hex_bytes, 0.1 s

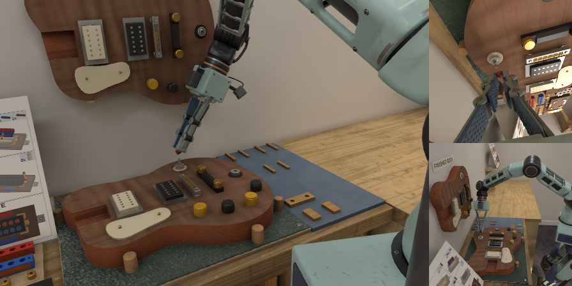R -93 289 767, -46 86 -23, 46 0 -89, 11. Base. Camera 412, -2 36 93, 100 5 0

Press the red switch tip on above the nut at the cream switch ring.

8A48057A97FF8E7809FF6800800800
